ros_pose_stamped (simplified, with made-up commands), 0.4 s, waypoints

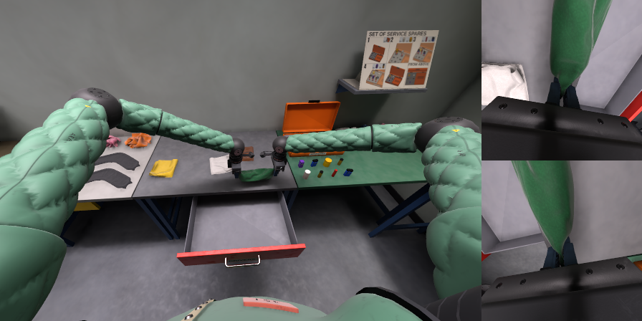R 739 -261 876, 0 0 -100, 100 -2 0, 9. L 743 -38 877, 0 0 -100, -100 2 0, 8. Base. Head -5 44. Camera 149 -11 1579, 71 -6 -70, -9 -100 0
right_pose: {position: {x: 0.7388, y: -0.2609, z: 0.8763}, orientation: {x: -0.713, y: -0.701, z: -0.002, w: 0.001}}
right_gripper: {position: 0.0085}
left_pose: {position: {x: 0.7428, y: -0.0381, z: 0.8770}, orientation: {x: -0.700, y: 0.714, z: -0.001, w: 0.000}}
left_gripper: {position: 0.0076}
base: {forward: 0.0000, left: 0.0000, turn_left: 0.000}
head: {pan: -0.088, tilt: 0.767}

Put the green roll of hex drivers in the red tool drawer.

right_pose: {position: {x: 0.6119, y: -0.1664, z: 0.8646}, orientation: {x: -0.713, y: -0.701, z: -0.006, w: -0.003}}
right_gripper: {position: 0.0040}
left_pose: {position: {x: 0.6166, y: 0.0567, z: 0.8654}, orientation: {x: -0.700, y: 0.714, z: -0.005, w: 0.005}}
left_gripper: {position: 0.0043}
head: {pan: -0.090, tilt: 0.769}
